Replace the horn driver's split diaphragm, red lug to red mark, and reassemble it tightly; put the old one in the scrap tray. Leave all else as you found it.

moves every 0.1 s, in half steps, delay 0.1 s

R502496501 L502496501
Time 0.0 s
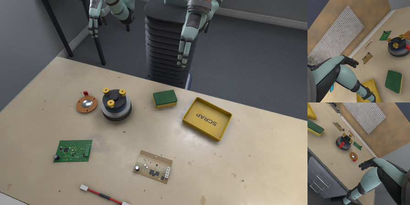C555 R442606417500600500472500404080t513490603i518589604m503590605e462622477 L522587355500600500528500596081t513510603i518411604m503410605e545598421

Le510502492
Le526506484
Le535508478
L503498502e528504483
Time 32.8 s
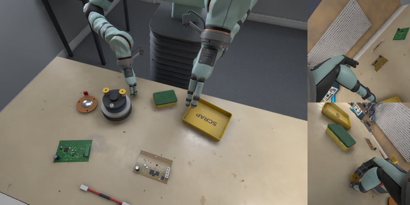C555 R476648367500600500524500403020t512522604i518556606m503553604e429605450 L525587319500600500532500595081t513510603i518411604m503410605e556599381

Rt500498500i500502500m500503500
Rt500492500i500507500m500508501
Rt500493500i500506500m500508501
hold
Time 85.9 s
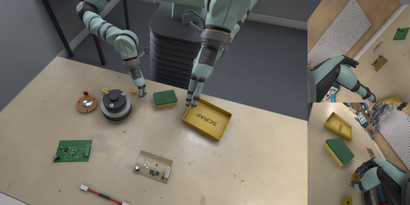C555 R486643359501600500532500405016t513525604i518556605m503552605e427598435 L525587319500600500532500595081t513510603i518411604m503410605e556599381

R501528503501512503500
R502516501
R500504500500500500500
hold
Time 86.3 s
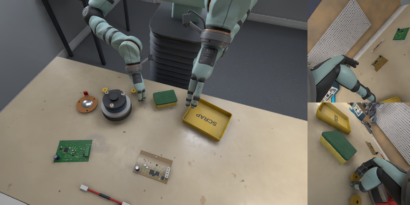C555 R486648359500600500523500403016t512525604i518556605m504552605e431603437 L525587319500600500532500595081t513510603i518411604m503410605e556599381

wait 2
Rt502510497i499491497m500498499
Rt500501500i500499500m500499500
Rt500499500i500501500m500501500
Rt500499500i500502500m500502500
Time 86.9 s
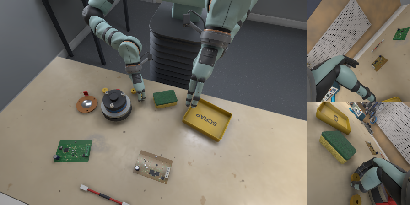C555 R485648359500600500523500403017t512524604i518556605m503553605e431603437 L525587319500600500532500595081t513510603i518411604m503410605e556599381

Rt500499500i500502500m500503500
Rt500498500i500503500m500503500
Rt500492500i500508500m500509500
Rt501493500i499506500
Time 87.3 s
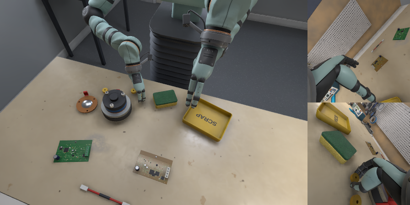C555 R485648359500600500523500403022t512522604i519559606m503556605e431603437 L525587319500600500532500595081t513510603i518411604m503410605e556599381

Ri499503500
hold
hold
hold
hold
